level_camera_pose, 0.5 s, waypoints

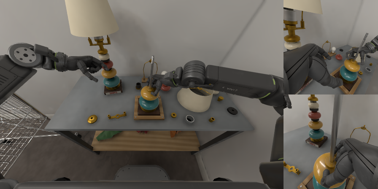R 34 324 321, -57 80 -17, -29 -1 96, 30, tips 13 10 91, 13 68 91, 5 36 61, -8 34 55, -18 33 48. L -163 227 317, 75 61 -27, -40 9 -91, 39, tips 13 -4 105, 12 -74 105, 6 -36 62, -8 -34 55, -18 -33 50. Base. Head 0 48. Camera 476, 0 74 67, 100 0 0
R509581330443580483471499596030t500500500i500500500m500500500r500500500l500500500 L459557329575561473460509409039t500500500i500500500m500500500r500500500l500500500 B500500500 E500500

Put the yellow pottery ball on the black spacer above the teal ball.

R515572332443580483471500596030m500500502r500500501l500500501 L459557329575561473460508409039m500499499
